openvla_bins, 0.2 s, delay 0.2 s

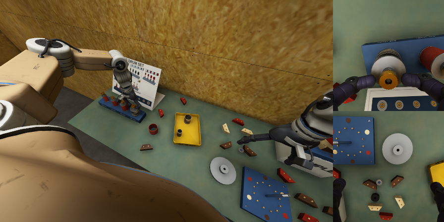R 338 140 387, 0 62 78, -88 -37 29, 126, tips 0 -74 146, 0 74 147. L -213 -26 719, 0 62 78, -86 -40 32, 34, tips 0 25 130, 0 -25 131. Base. Head 28 51. Camera 653, 0 -62 -78

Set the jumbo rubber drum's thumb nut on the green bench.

128 128 128 128 128 128 255 128 128 128 128 128 128 128 128 128 128 181 195 68 128 128 128 128 128 128 128 128 128 128 128
